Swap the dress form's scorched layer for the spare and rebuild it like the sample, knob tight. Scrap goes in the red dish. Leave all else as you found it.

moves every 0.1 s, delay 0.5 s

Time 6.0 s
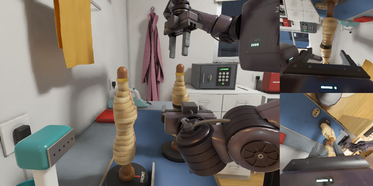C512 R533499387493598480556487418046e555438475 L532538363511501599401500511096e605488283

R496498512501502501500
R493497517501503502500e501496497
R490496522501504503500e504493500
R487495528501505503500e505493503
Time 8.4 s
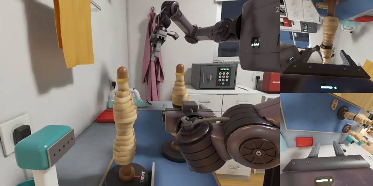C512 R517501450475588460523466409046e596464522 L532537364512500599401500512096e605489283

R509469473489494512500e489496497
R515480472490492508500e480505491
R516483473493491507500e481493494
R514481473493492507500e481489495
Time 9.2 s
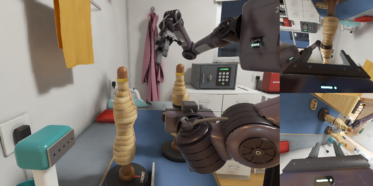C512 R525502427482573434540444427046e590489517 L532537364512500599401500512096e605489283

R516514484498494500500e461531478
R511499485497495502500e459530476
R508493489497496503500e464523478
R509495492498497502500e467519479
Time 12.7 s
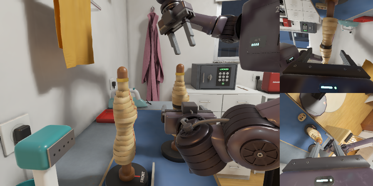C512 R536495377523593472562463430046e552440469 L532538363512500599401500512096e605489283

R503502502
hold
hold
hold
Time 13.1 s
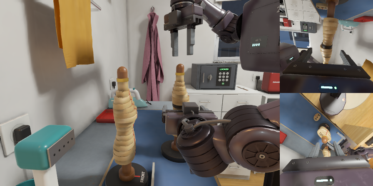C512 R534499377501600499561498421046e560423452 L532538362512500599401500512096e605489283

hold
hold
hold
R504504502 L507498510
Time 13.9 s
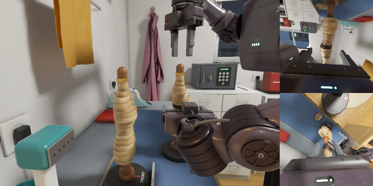C512 R533499377500600500561500421046e560422452 L532538363512500599401500512096e605489283

R503515502e496506480 L506500526
R503514502e494508481 L506500525
R503513501 L505500523
R504510501 L504501516
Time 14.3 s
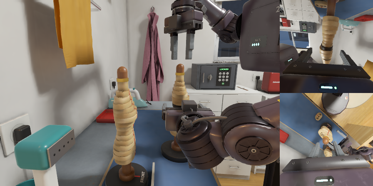C512 R533502377500600500561500421046e561421452 L533537368511500599401499511096e605489283

R504507501 L503501510
L503501505e486507517
R504502501 Le486506516
hold
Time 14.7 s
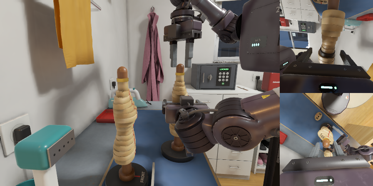C512 R533508377500600500561500421046e561421451 L534537379511500599401500511096e603491285

L502500501
hold
hold
hold
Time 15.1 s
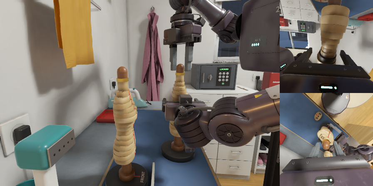C512 R533510377500600500561500421046e560422451 L535537383510500599401500510096e602491287

R504501502 L503501501
hold
hold
hold
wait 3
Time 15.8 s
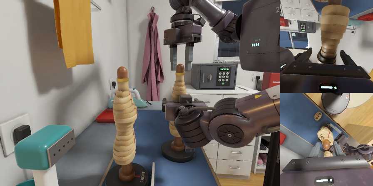C512 R533511377500600500561500421046e560422451 L535537383511500599401500511096e601491287

R504502501500500500460 L501500502500499500460
R503502501500500500460 L501500502500499500460
R503501502500500499460 L501501502499500501460
hold
R503502501500500500460 L502500501500500500460
L502500501500500500460
L502501501499500500460
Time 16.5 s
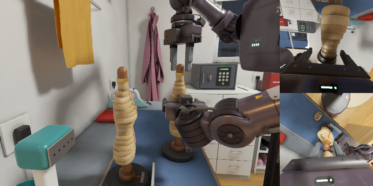C512 R533511377500600500561500421046e560422451 L535537383510499600400500510096e602491287

L502501501499500500460
L502501501500500500490
L502501501500500500490
L502501501499501500490
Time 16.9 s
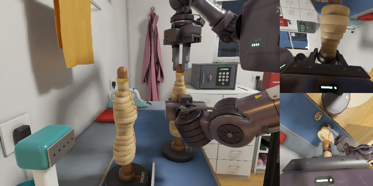C512 R533511378500600499561500421025e560422451 L535537383510499600400500510056e601491287

R504502501500497499500
R504501501500477499500 L502501501500500500500
R504500501500456500500e502497478
R504500501500447500500e505494477
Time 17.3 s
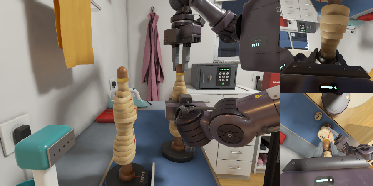C512 R533511378500600500561500421025e560422451 L535537383510500600400500510054e601491287

R503499501500445500500e505495476
R504499501500445500500
R504499501500445500500
R504499501500445500500e504496475
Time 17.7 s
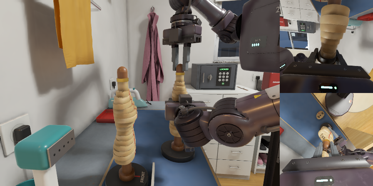C512 R533511378500600499578500438025e561422451 L535537383510500599401500510054e601491287

R504499501500445500500e505496474
R504499501500446500500e499502477
R504499501500446500500e494507480
R503499501499445500500e492509481 L502501501
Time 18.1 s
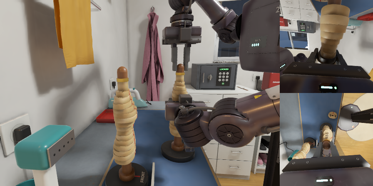C512 R532511378500600500599500517025e566416450 L535537383510500599401500510054e601491287

R504499501499445500500e490510482
R504499501499446500500e487512483
R504499501499446500500e488511483
R504499501499446500500e490510482
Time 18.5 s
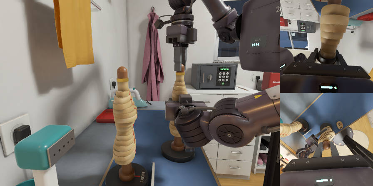C512 R533510378500600500553500585025e571411447 L535537383510499599401500510054e601491287

R504499501500446500500e489511483
R504499502500445500500e488511483
R504499502500445499500e490510482
R504499502500446499500e490510482
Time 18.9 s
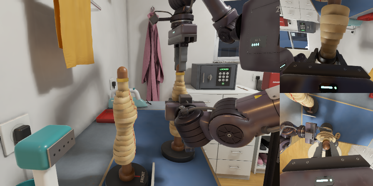C512 R532510377500600500472500596025e572411447 L535537383510499600400500510054e601491287

R504499502500446499500e487512483
R504499502500446499500e488512483
R504499502500446499500e490510481
R503499502500445500500e490510481
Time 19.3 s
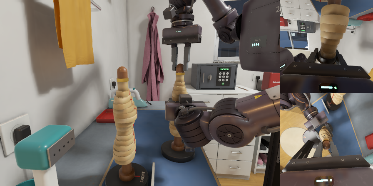C512 R532510377499600500410499543025e572410447 L535537383510499600400500510054e601491287

R503499502500445500500e489510482
R503498502500446499500
R503498502500450499500e496505477
R503498502500469500500
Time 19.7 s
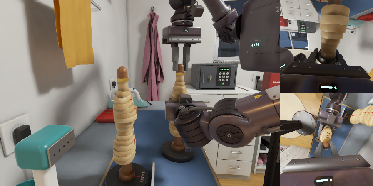C512 R533510377500600500407500462025e572410447 L535537383510499599400500510054e601491287

hold
R503498502500499500500
hold
R503498502500500500510
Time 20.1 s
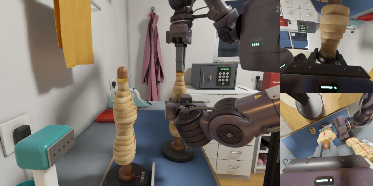C512 R533510377500600500466500406025e573409446 L535537383510499599400500510054e601491287

R503498502500500500509
hold
hold
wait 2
R502502501500505499500
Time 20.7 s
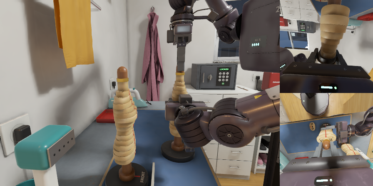C512 R533510377500600499484499401025e575408446 L535537383510499599401500510054e601491287

R502504501500525499500
R503504501500547499500
R504503501500556499500
R504502501500558499500
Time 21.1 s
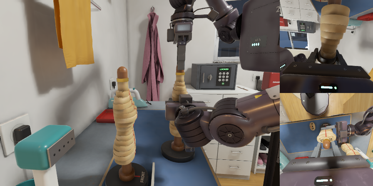C512 R533509378499600499484499401034e575408446 L535537383510500600400500510054e601491287

R503501501500558499500
R503501501500558499500
R503502502501558500500
R504502502501558499500
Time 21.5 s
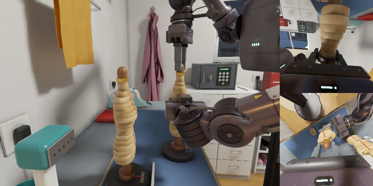C512 R533510377500600500440500420034e572411447 L535537383510499600400500510054e601491287

R504501501500558499500e484520485
R504501501500559500500e486518484
R504501501500559500500e491512483
R504502501500558499500e493509482
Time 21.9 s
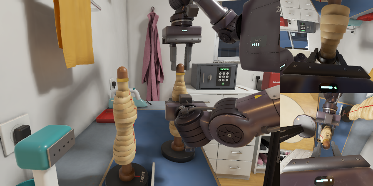C512 R533510377500600499400500496034e565417450 L535537383510500600400500510054e601491287

R503501501500558499500e494508481
R503501501500558499500e494507481
R504501501500558499500e493508482
R504501501500558500500e494507481
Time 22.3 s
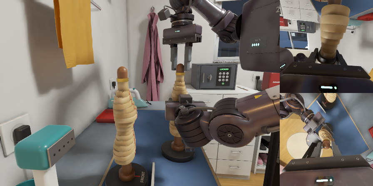C512 R533510378500600500434500575034e560422451 L535537383510500599401500510054e601491287

R504501501501558499500e493509481
R503501501500558499500e494508481
R503502501500558499500e495507482
R504501501500558499500e494508482
